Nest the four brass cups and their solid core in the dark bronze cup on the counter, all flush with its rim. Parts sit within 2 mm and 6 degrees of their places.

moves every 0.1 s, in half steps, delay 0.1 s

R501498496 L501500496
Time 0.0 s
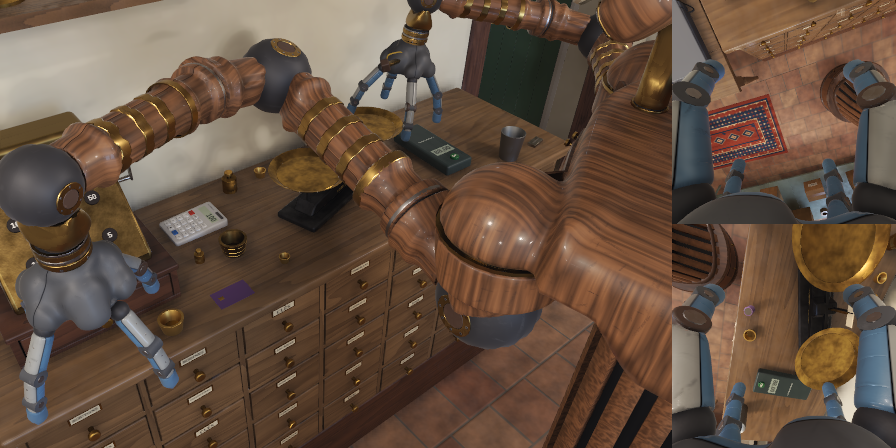C539 R541681581484599495485503599196t500390679i609500679m500609679r391500679e654631579 L425662383495599513543490590195t500610679i610500679m500390679r390500679e480603462

hold
R503498495 B502500500
R507498493 L500500498 B504501500
R509498493 B505501500
R511498490 B507501500
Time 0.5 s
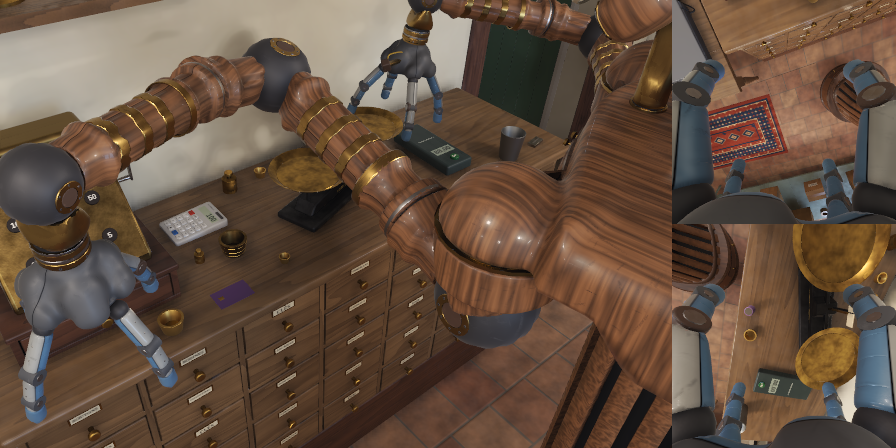C539 R541681581484599495485503599196t500390679i609500679m500609679r391500679e654631580 L423662384495599513543490590195t500610679i610500679m500390679r390500679e479603462

R516498488 B509502500
R520498487 B510503500
R520498485 B511502500
R522498483 B512502500
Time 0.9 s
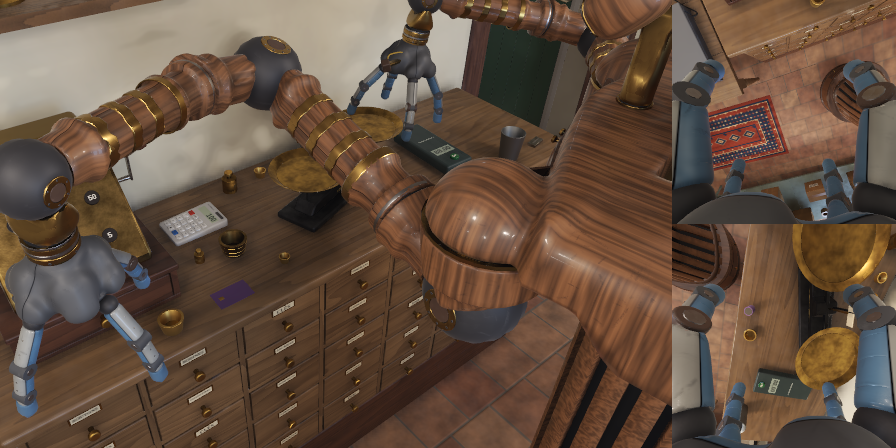C539 R541681581484599495485502599196t500390679i609500679m500609679r391500679e655632581 L419662386495599513543490590195t500610679i610500679m500390679r390500679e475603465

R526498484 B513503500
R526498484 B514503500
R525498480e517494493 B515503500
R527498480e521496493 B516503500
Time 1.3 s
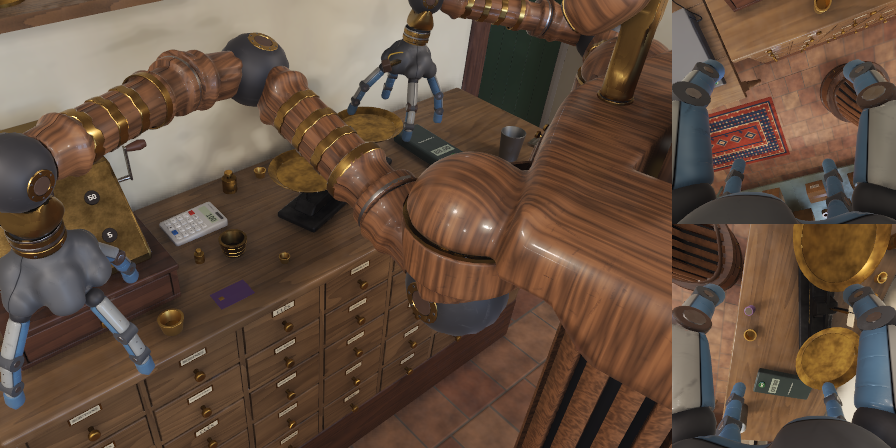C539 R541681581484599495485502599196t500390679i609500679m500609679r391500679e655632582 L414662389495599513543490590195t500610679i610500679m500390679r390500679e470603468

R528496482 B516503500
R528498482 B516503500
R529500480 B516503500
R529498480 B515503500
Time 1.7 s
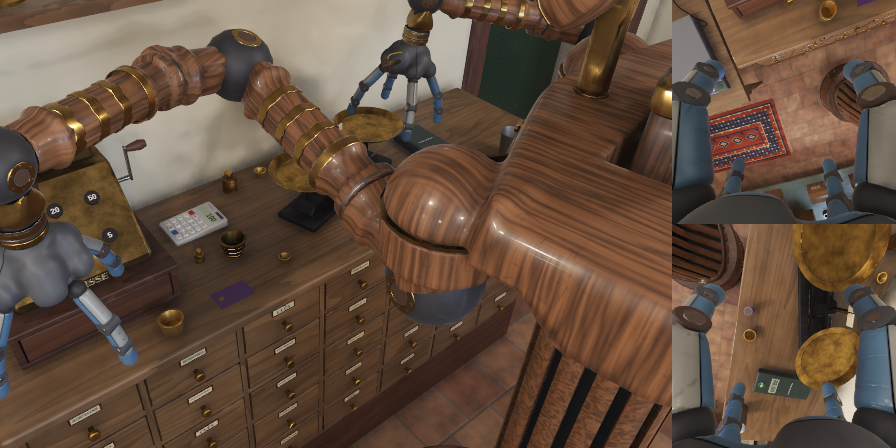C539 R541681581484599495485502599196t500390679i609500679m500609679r391500679e655633584 L408662393495599513543490590195t500610679i610500679m500390679r390500679e464603471

R526498482 B514503500
R524498482 B514503500
R524496484 B513503500
R522498485 B512503500
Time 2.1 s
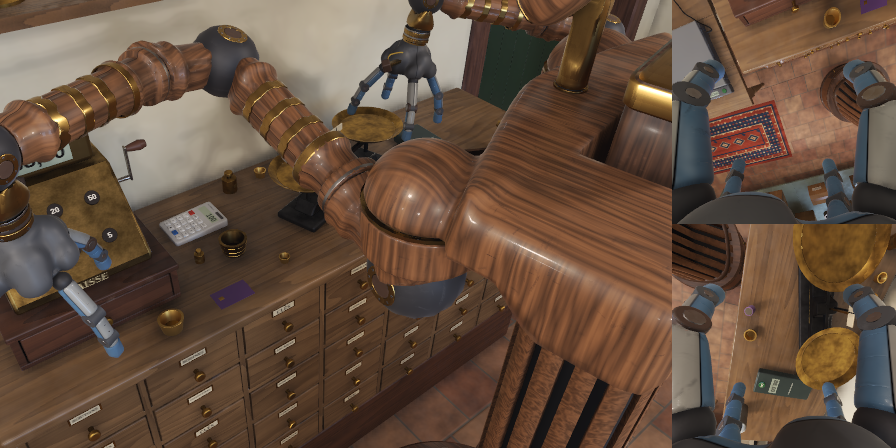C539 R541681581484599495485502599196t500390679i609500679m500609679r391500679e654634585 L402662396495599513543490590195t500610679i610500679m500390679r390500679e458603474

R520498485e513498494 B511502500
R516498488e509492495 B510502500
R515498490e506500497 B508501500
R511498490e504504497 B506501500
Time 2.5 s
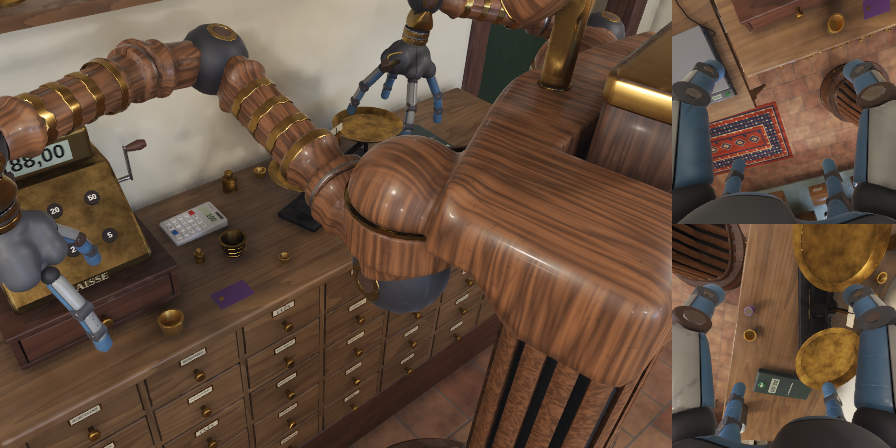C539 R541681581484599495485502599196t500390679i609500679m500609679r391500679e654633585 L398662398495599513543490590195t500610679i610500679m500390679r390500679e454603477

R509496493 B505501500
R507498493
hold
R501500494
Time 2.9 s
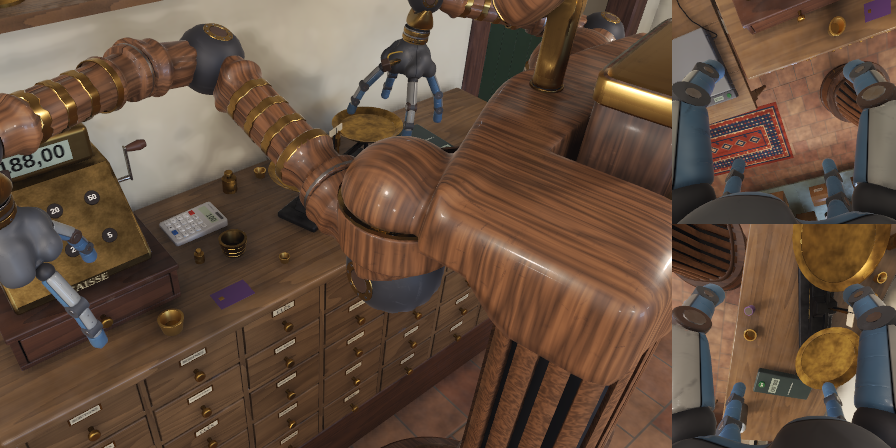C539 R541681581484599495485503599196t500390679i609500679m500609679r391500679e654633585 L397662399495599513543490590195t500610679i610500679m500390679r390500679e453604477

hold
hold
hold
L502506502500502500500t500495500i495500500m500505500r505500500
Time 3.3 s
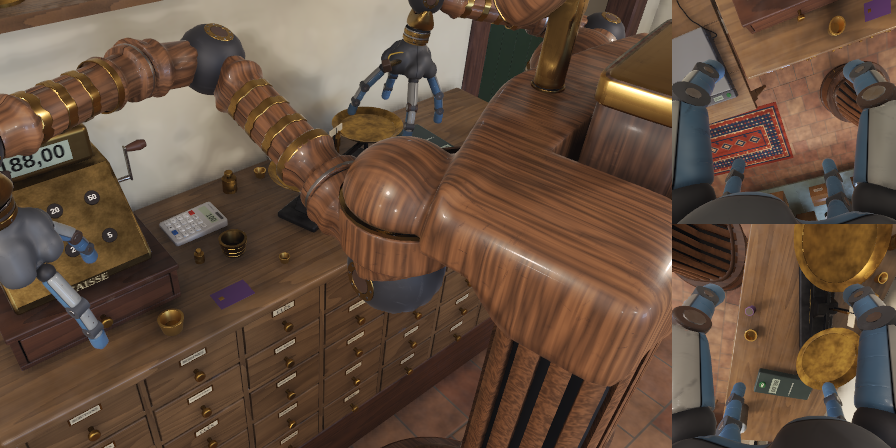C539 R541681581484599495485503599196t500390679i609500679m500609679r391500679e654633585 L397662399495599513543490590195t500610679i610500679m500390679r390500679e453604477

L505512509500504502500t500489500i489500500m500511500r511500500
L509520523499510506500t500489500i488500500m500512500r512500500
L513528534497514510500t500491500i489500500m500511500r511500500
L518536542496520513500t500494500i489500500m500511500r511500500
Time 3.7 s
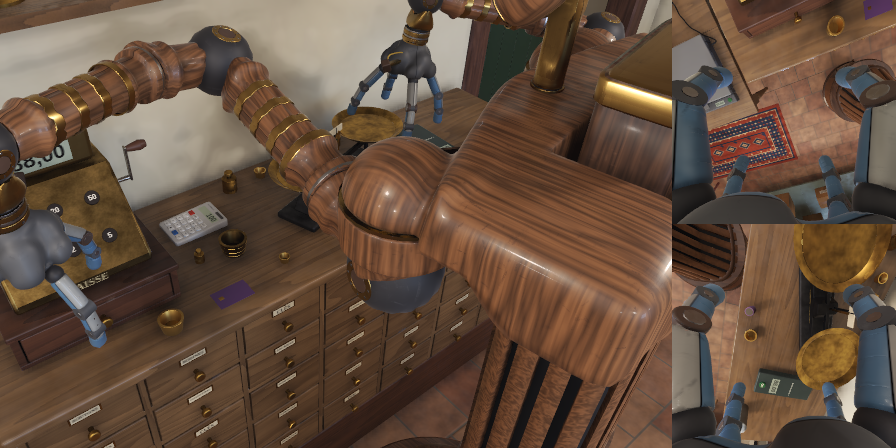C539 R541681581484599495485503599196t500390679i609500679m500609679r391500679e654633585 L399666404492599513549493587173t500597679i596500679m500404679r404500679e459607483

L521544546496524517500t500495500i489500500m500511500r511500500
L525552547495526519500t500494500i489500500m500511500r511500500e570532553
L529558546493528519500t500493500i489500500m500511500r511500500
L531560548492528517500t500492500i489500500m500511500r511500500
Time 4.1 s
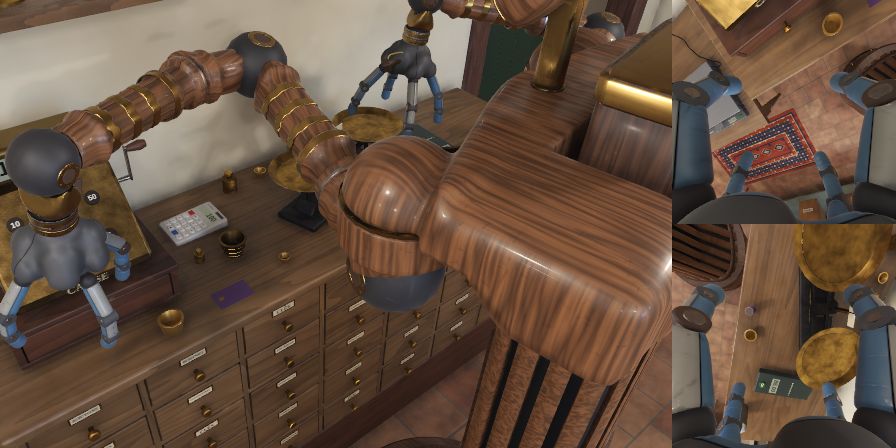C539 R541681581484599495485503599196t500390679i609500679m500609679r391500679e654633585 L404677415480597511566505575151t500589679i582500679m500418679r418500679e474614494

L533564548492530513500t500492500i488500500m500512500r512500500
L535568549489530510500t500491500i488500500m500512500r512500500
L536570551489530508500t500491500i488500500m500512500r512500500e588562538
L536570553488532504500t500491500i488500500m500512500r512500500e587558530
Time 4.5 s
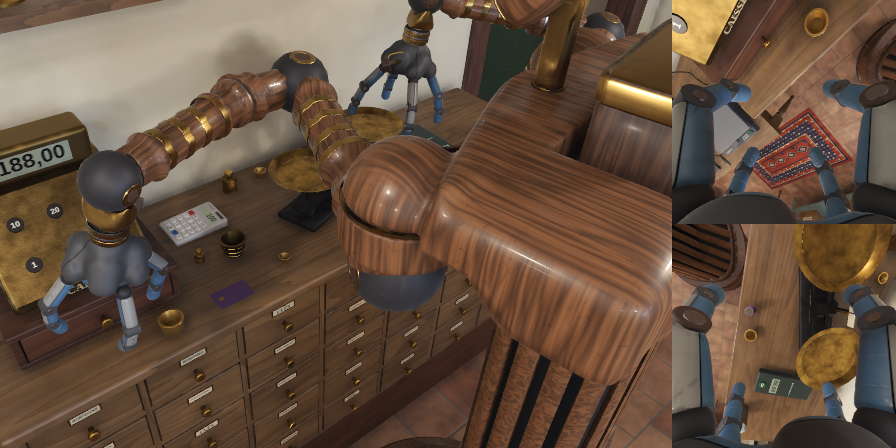C539 R541681581484599495485503599196t500390679i609500679m500609679r391500679e654633585 L412692427474596509580516557126t500577679i568500679m500432679r432500679e492627503

L536568553490532499500t500491500i495500500m500505500r505500500e585558526
L534564556489532495500t500489500i496500500m500504500r504500500e579554519
L529560559489532494500t500488500e574548512
L525556559490530489500t500497499i492500499m500508499r508500499e564540509
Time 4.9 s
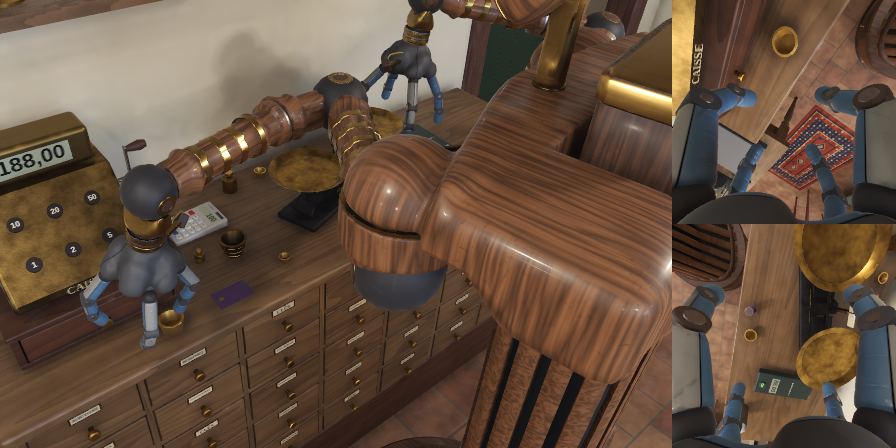C539 R541681581484599495485503599196t500390679i609500679m500609679r391500679e654633585 L419707440478597506592519534105t500564679i561500679m500439679r439500679e509639507

L523552561492530487500t500491498i481500496m500519496r519500496e549530503
L519550562492530485500t500497499i497500499m500503499r503500499e538528501
L513546563493528483500t500498501i507500501m500493501r493500501e526522500
L509548561493528483500e516516500
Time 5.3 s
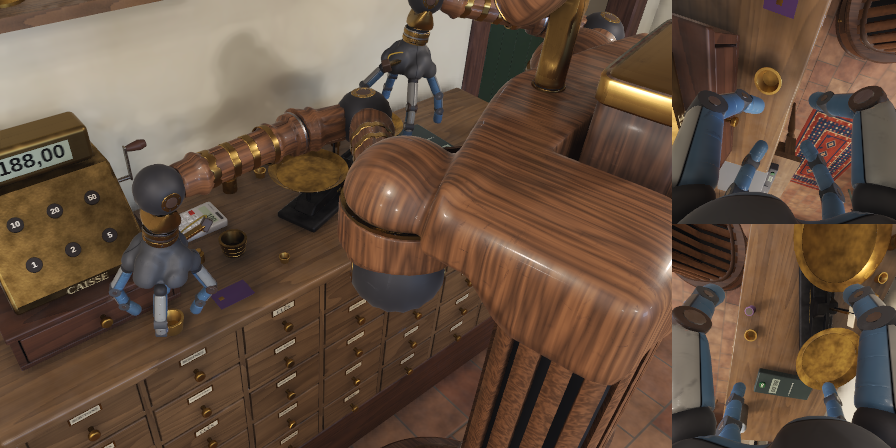C539 R541681581484599495485503599196t500390679i609500679m500609679r391500679e654633585 L424718454490599502599510511093t500559678i554500678m500446678r446500678e518646507

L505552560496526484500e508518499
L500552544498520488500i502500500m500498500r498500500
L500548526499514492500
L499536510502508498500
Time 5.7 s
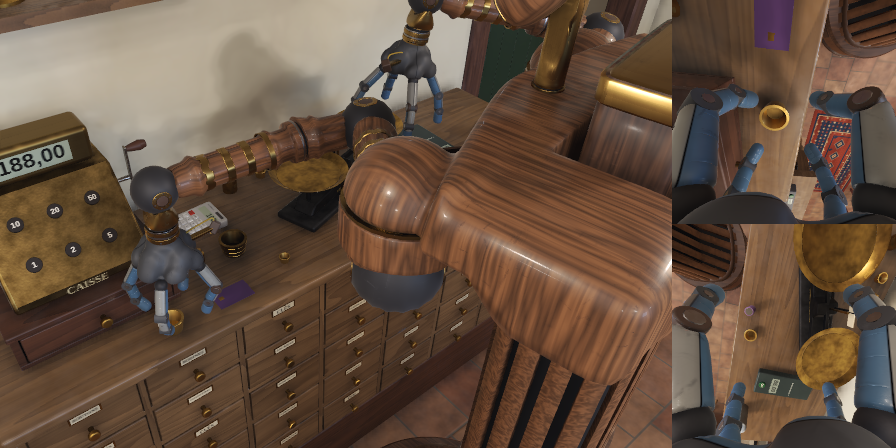C539 R541681581484599495485503599196t500390679i609500679m500609679r391500679e654633585 L425730464500600499600500495100t500560679i560500679m500440679r440500679e519651507

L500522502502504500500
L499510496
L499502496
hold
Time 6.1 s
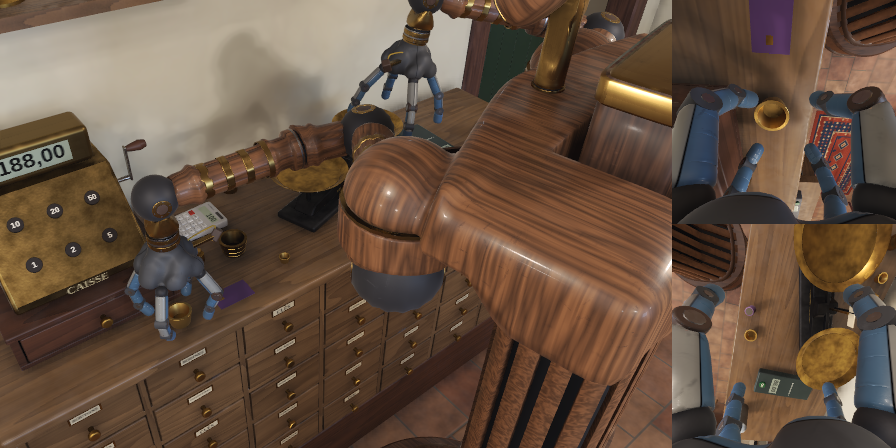C539 R541681581484599495485503599196t500390679i609500679m500609679r391500679e654633585 L425733465500600500600500493100t500560679i560500679m500440679r440500679e519653507

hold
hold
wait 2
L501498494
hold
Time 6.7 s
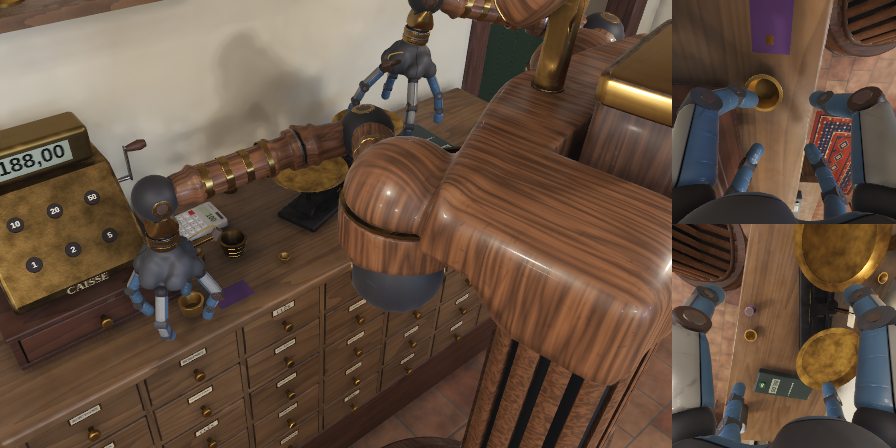C539 R541681581484599495485503599196t500390679i609500679m500609679r391500679e654633585 L425733465500600500600500493100t500560679i560500679m500440679r440500679e519653507

hold
L500500498
hold
L500496498t500494499i495500500m500505500r505500500
L502490498t500488499i489500500m500511500r511500500
L504480499500498500500t500488500i488500500m500512500r512500500
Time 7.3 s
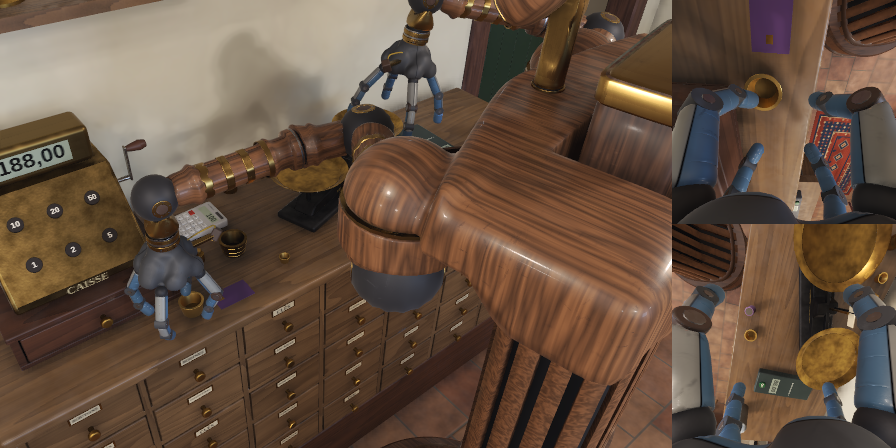C539 R541681581484599495485503599196t500390679i609500679m500609679r391500679e654633585 L425732465500600500600500493089t500553679i555500679m500445679r445500679e519652507

L511470505500494500500t500494500i489500500m500511500r511500500e514476502
L520478513502490502500t500494499i490500498m500509498r510500498
L530500524504482501500t500498500i499500500m500501500r501500500
L525508531504476501500t500497499i496500499m500504499r504500499
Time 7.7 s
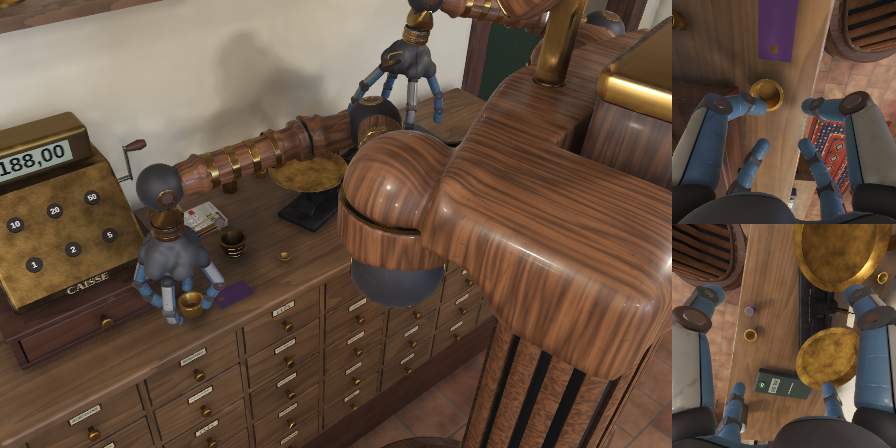C539 R541681581484599495485503599196t500390679i609500679m500609679r391500679e654633585 L429729468499600501600501502069t500545678i544500678m500456678r456500678e525649507

L510496539502476502500t500490497i485500496m500515496r515500496
L497498537502480500500t500499500i499500500m500501500r501500500
L488510528502484500500t500494499i492500498m500508498r508500498
L488516516502490500500t500505502i508500503m500492503r492500503
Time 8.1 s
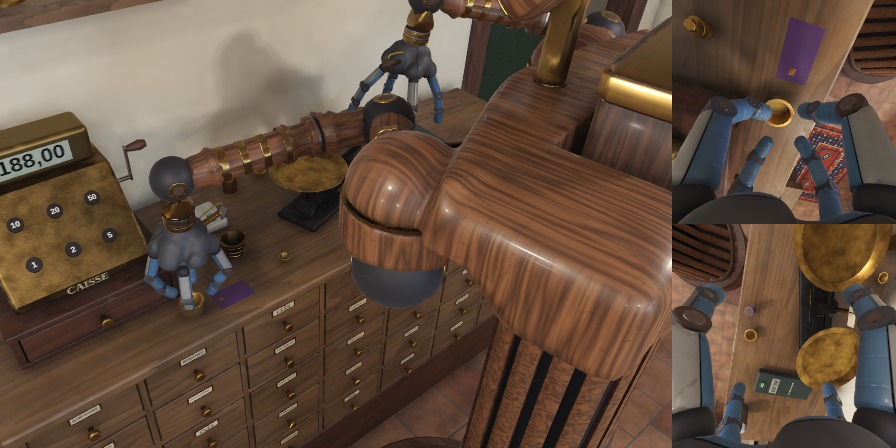C539 R541681581484599495485503599196t500390679i609500679m500609679r391500679e654632585 L429730476498600502598501518058t500540677i538500677m500462677r462500677e528647507

L495514505
L500510498
hold
hold
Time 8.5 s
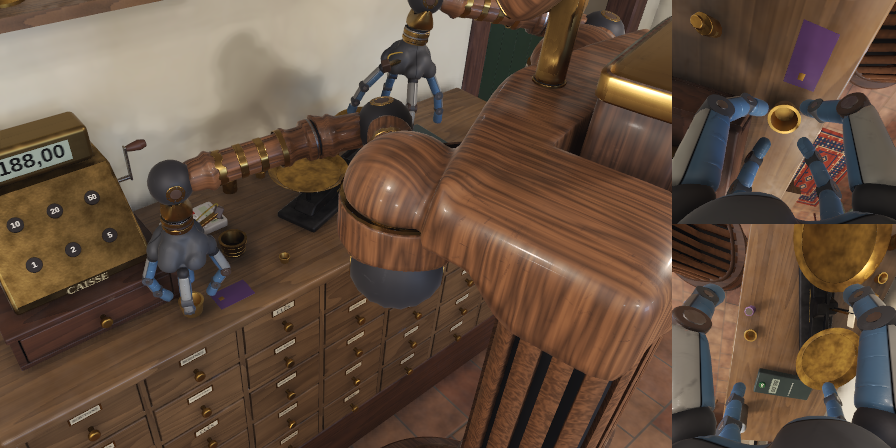C539 R541681581484599495485503599196t500390679i609500679m500609679r391500679e654632585 L428732477499600503598501519068t500544678i543500679m500456679r457500679e527649507

Li501500500r499500500
hold
L500502498e498496500
L500510498e498498500
L499518496
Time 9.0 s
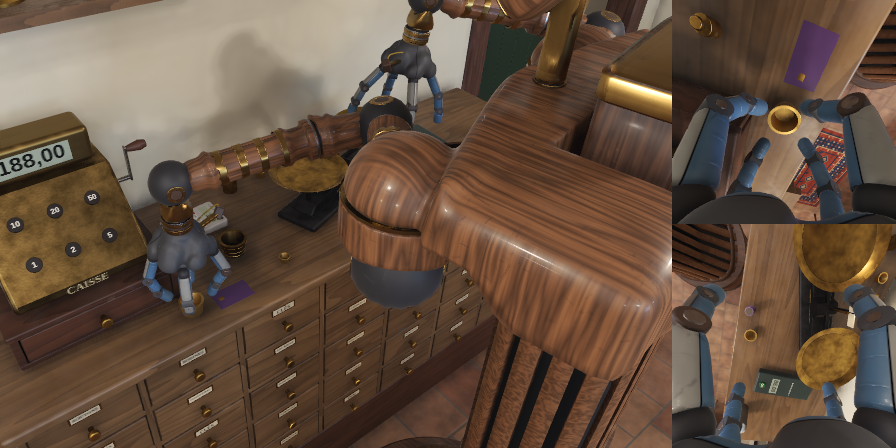C539 R541681581484599495485503599196t500390679i609500679m500609679r391500679e654632585 L428733478499600503598501519068t500544679i544500679m500456679r456500679e527648507

L499524496
L500522498502500500500t500495500i494500500m500506500r506500500
L500516498t500490500i489500500m500511500r511500500
L500508498t500499500i498500499m500502499r502500499
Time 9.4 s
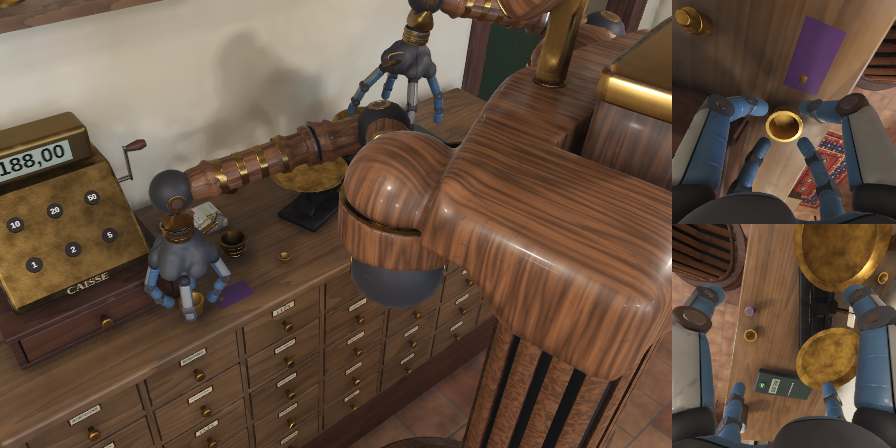C539 R541681581484599495485503599196t500390679i609500679m500609679r391500679e654632585 L428738478499600503598500519058t500539679i539500679m500461679r461500679e526651507

Lt500496498i493500497m500507497r507500497
Lt500496500i496500500m500504500r504500500
Lt500497501i498500501m500502501r502500501
Lt500501501i503500501m500496501r496500501
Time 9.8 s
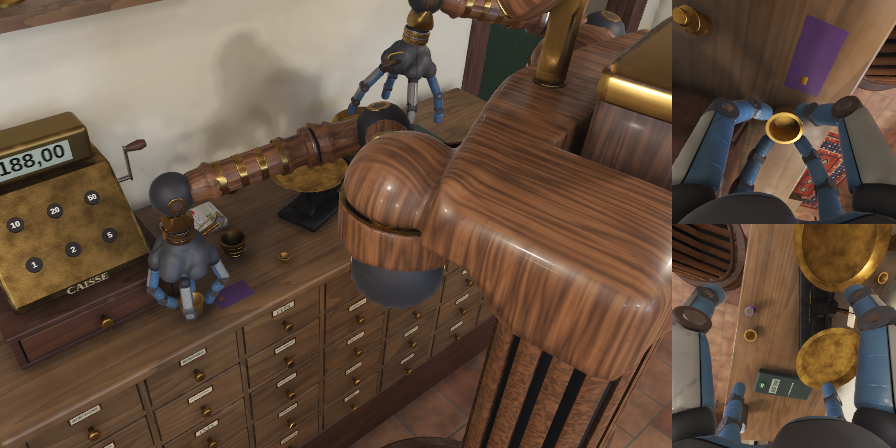C539 R541681581484599495485503599196t500390679i609500679m500609679r391500679e654632585 L428738478499600504598501519052t500536679i536500679m500464679r464500679e526651507

Lt500499499i496500498m500504498r504500498
Lt500492497i488500496m500512496r512500496
Lt500489496i484500494m500516494r517500494
Li486500495
L501494496r514500494
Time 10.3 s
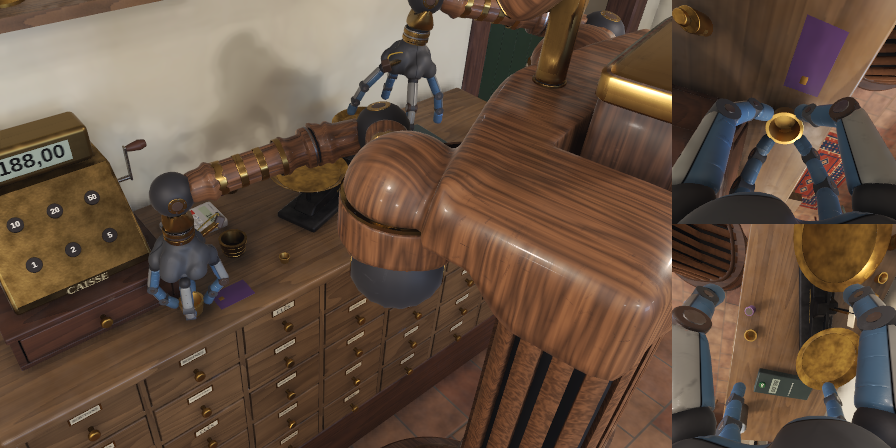C539 R541681581484599495485503599196t500390679i609500679m500609679r391500679e654632585 L428738478499600504598501519047t500534678i533500678m500466678r466500678e526651506

L501486496
L504470499500500502500t500492496
L506452501502500502500
L519436507505500505500
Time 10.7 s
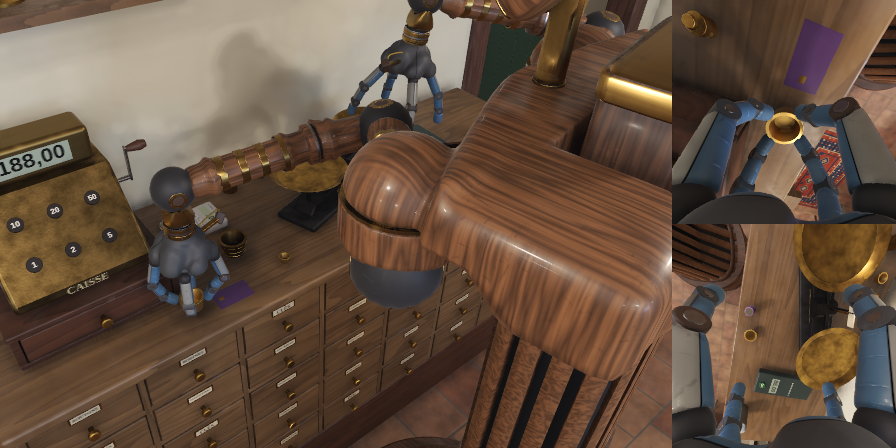C539 R541681581484599495485503599196t500390679i609500679m500609679r391500679e654632585 L429732478498600504598501519048t500534678i533500678m500466678r466500678e528648507

L537428519509500509500e559452500
L550442537516500512500e580458495
L555468557521500517500e603482485
L545492574519500518500e598498480
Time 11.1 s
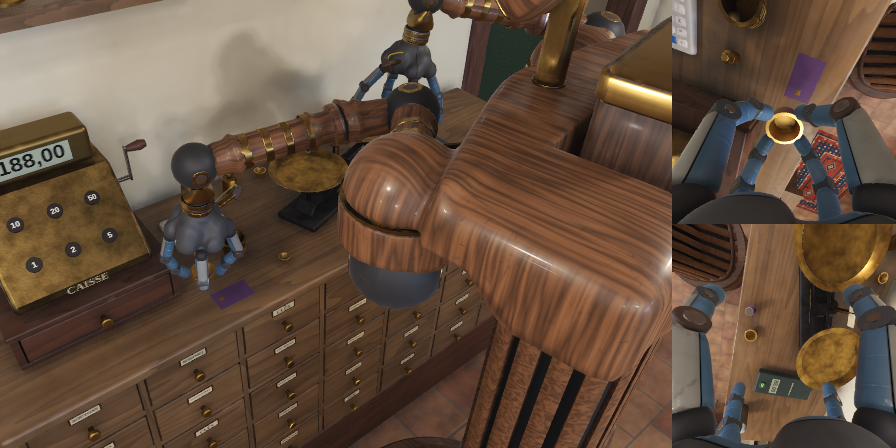C539 R541681581484599495485503599196t500390679i609500679m500609679r391500679e654632585 L438721487488598515598509520048t500534678i533500678m500467678r466500678e546641505

L527506587512500510500e570500484
L510506596502500502500e533496491
L498496599491500491500e498490500
L498484599484500486500e477480507
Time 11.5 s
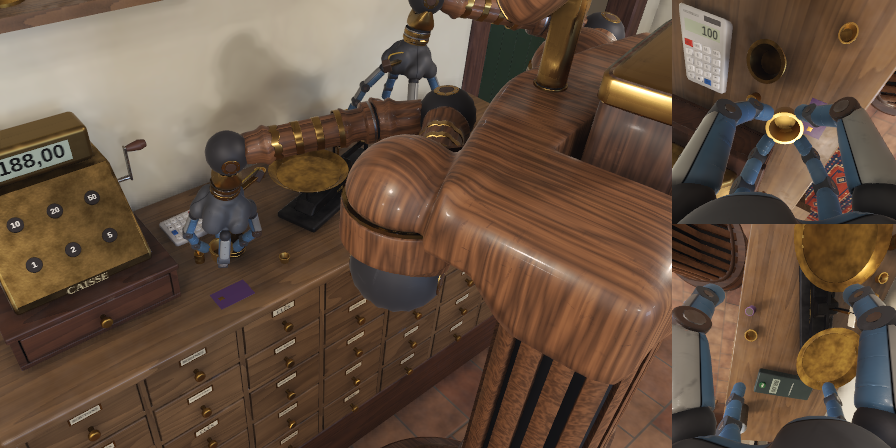C539 R541681581484599495485503599196t500390679i609500679m500609679r391500679e654632585 L442721508486598517597510520048t500534678i533500678m500467678r466500678e554640503

L505482594481502482500e465476511
L511492577486502484500
L510512555490500489500
L510530529495500495500
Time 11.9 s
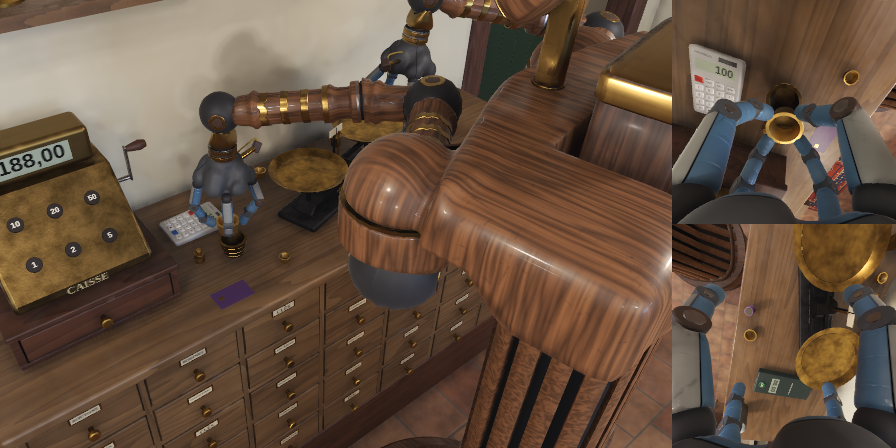C539 R541681581484599495485503599196t500390679i609500679m500609679r391500679e654633585 L444722526497600504598502519048t500534678i533500678m500467678r466500678e548638505

L503524510
L500514498
L499504496502500500500
hold
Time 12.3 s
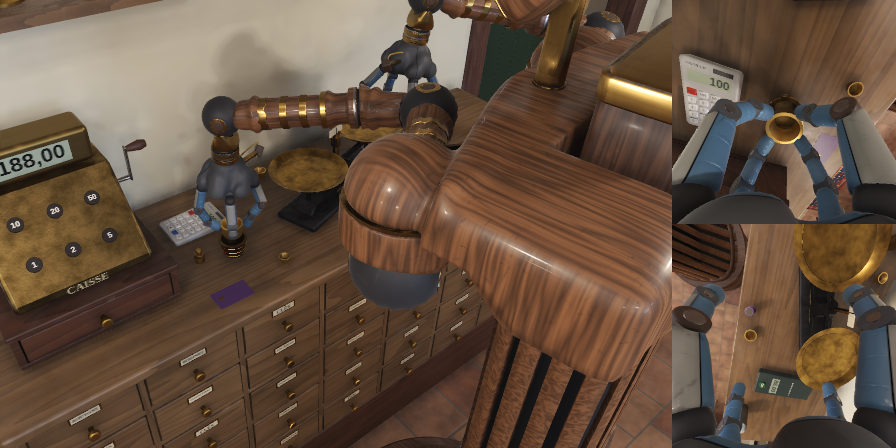C539 R541681581484599495485503599196t500390679i609500679m500609679r391500679e654633585 L444726527498600503598501519048t500534678i533500678m500467678r466500678e547640505

hold
L501498496
hold
Rt500503500i498500500m500498500r502500500 L499498496t500492497i486499494m499513495
Rt500508500i492500500m500492500r508500500 L499504496
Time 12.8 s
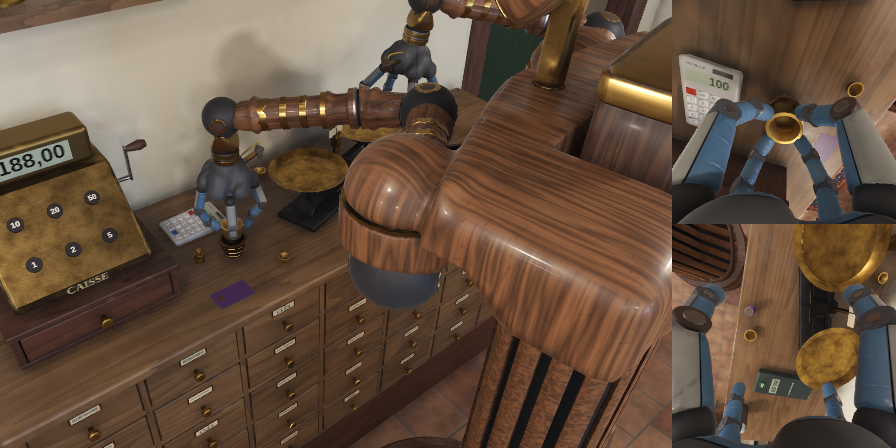C539 R541681581484599495485503599196t500391679i609500679m500609679r391500679e654633585 L444726527498600504598501519048t500534678i533500678m500467678r466500678e547640505

Rt500512500i488500500m500488500r512500500 L499514496
Rt500510500i489500500m500489500r511500500 L499522496
Rt500507500i489500500m500489500r511500500 L499524496500500498500e488510502
Rt500505500i489500500m500489500r511500500 L499518496e490504501
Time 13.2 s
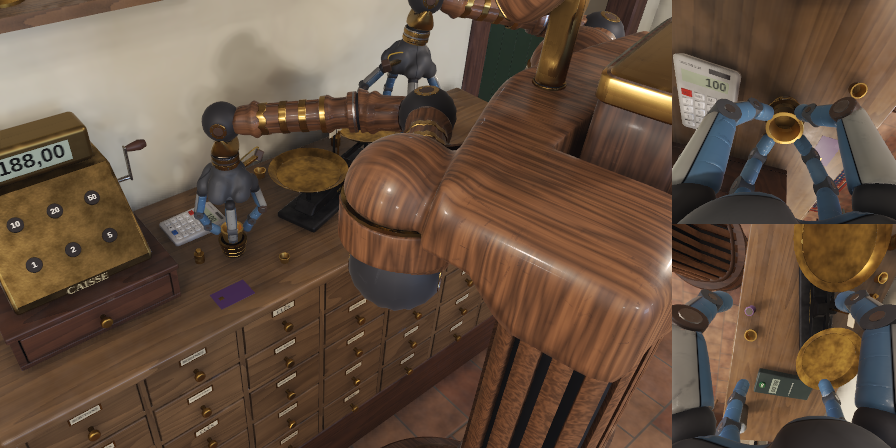C539 R541681581484599495485503599173t500404679i596500679m500596679r404500679e654633585 L444730527498600503598501519048t500534678i533500678m500467678r466500678e546643505

Rt500505500i489500500m500489500r511500500 L501512496500500500500t500494498i490499496m499510496r511500496
Rt500506500i489500500m500489500r511500500 L501506496t500498499i496500499m500503499r504500499
Rt500507500i489500500m500489500r511500500 Lt500501500i501500500m500499500r499500500
Rt500508500i489500500m500489500r511500500 Lt500501500m500499500r498500500
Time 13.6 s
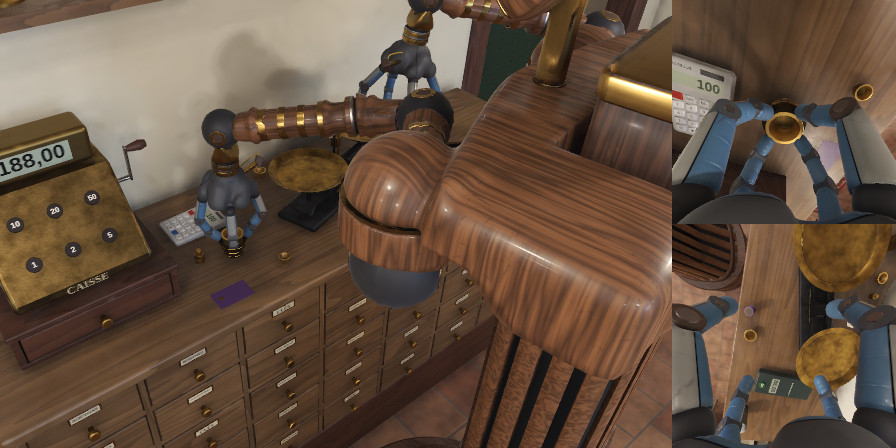C539 R541681581484599495485503599152t500411679i582500679m500582679r418500679e654632585 L444732527499600503598501519049t500535678i534500679m500466678r466500678e546643505

Rt500509500i489500500m500489500r511500500 Lt500502499i501500499m500499499r498500500
Rt500509500i489500500m500489500r511500500 Li501500499m500498499r497500500
Rt500509500i488500500m500488500r512500500 Lt500502500m500498500
Rt500509500i488500500m500488500r512500500 Lr496500500
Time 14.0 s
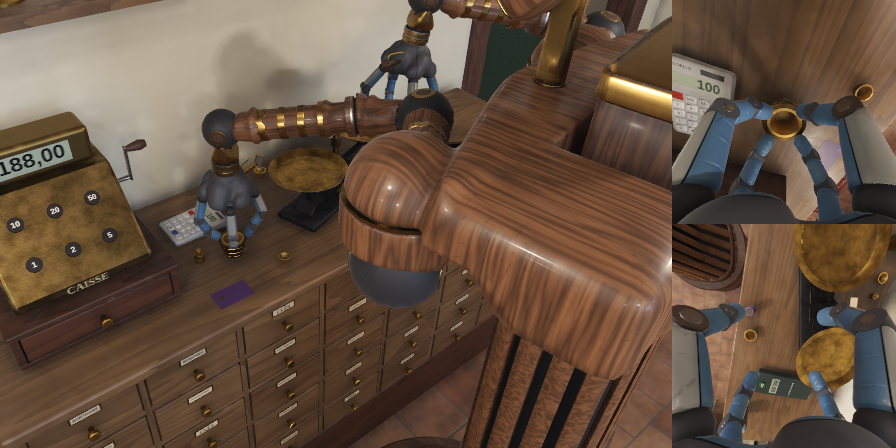C539 R541681581484599495485503599127t500422679i568500679m500568679r432500679e654632585 L444732527499600503598501519053t500537678i536500678m500464678r464500677e546643505

Rt500509500i488500500m500488500r512500500 Lr497500501
Rt500511500i487500500m500487500r513500500 Li502500500m500498500
Rt500512500i487500500m500487500r513500500 Lt500501501i502500501m500498501
Rt500512500i487500500m500487500r513500500
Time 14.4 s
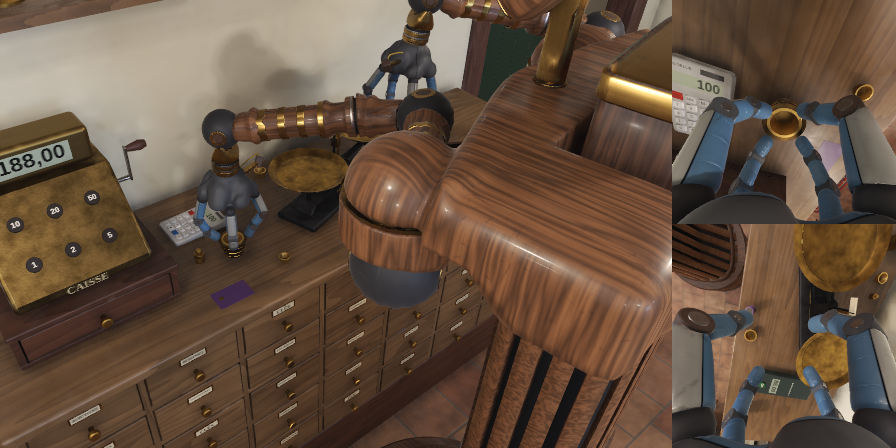C539 R541681581484599495485503599099t500435679i553500679m500553679r447500679e654632585 L444732527499600503598501519056t500538678i537500678m500462678r461500678e546643505

Rt500513500i487500500m500487500r512500500
Rt500513499i494500499m500494499r506500499 Li501500500
Rt500513499i495500499m500495499r505500499
R501496494t500502499
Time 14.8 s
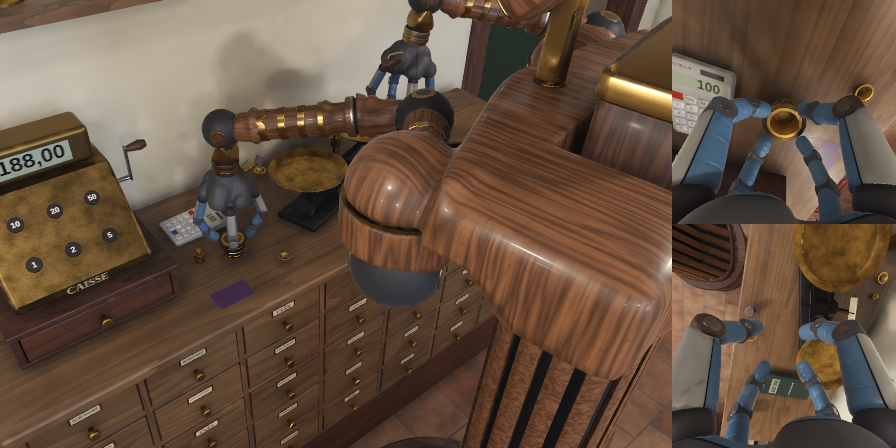C539 R541681581484599495485503599069t500452679i541500679m500541679r459500679e654632585 L444732527499600503598501519058t500539679i539500679m500461679r461500678e546643505

Rt500505498i487500496m500487496r513500496
Rt500502500i499500500m500499500r501500500 Lt500501500
hold
R499498496t500502501
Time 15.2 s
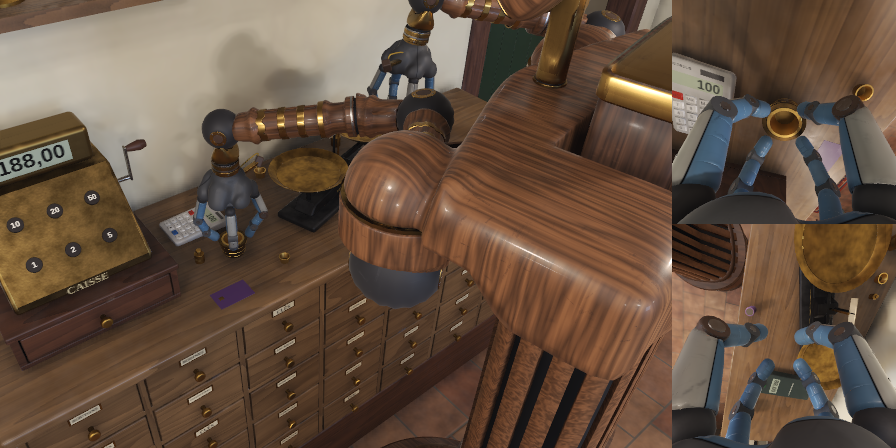C539 R541681581484599495485503599058t500458678i535500677m500535677r465500677e654632585 L444732527499600503598501519058t500539679i539500679m500461679r461500678e546643505

Rt500503501
R501502496t500503499i495500498m500495498r505500498 L499494496
R507508495502500500500t500510496i484500494m500484494r516500494 L499486496
R515520494505500495500t500501500i502500501m500502501r498500501 L501470490502500502500
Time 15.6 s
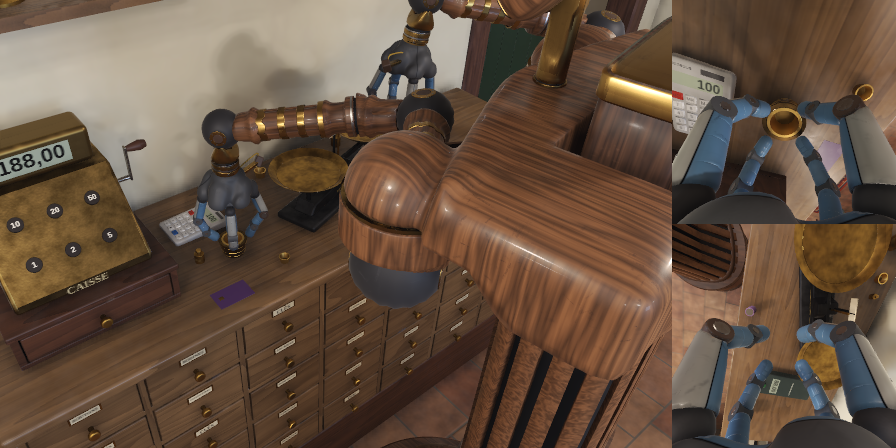C539 R541681581484599495485502599055t500461678i535500677m500535677r465500677e655633585 L444732527499600503598501519059t500540679i539500679m500461679r461500678e546643505

R523536495509500493500r493500503 L499454478503500504500
R531552493513502490500 L496444460505500505500
R537568493514502488500e513510494 L495438436509500509500e520468497
R541578490512500488500r499500500e517516492 L492440418514500512500e523464495
